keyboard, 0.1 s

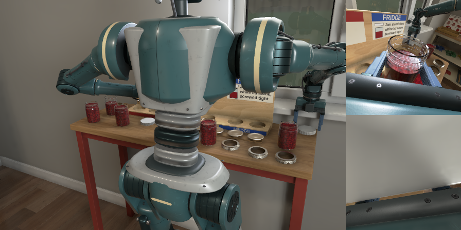R 557 503 1107, -2 100 -1, 88 1 -48, 84. L 84 348 1112, 97 18 17, 17 1 -99, 67. Base. Camera 531, -2 36 93, 100 5 0

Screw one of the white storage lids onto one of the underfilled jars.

R> f3 L> x10
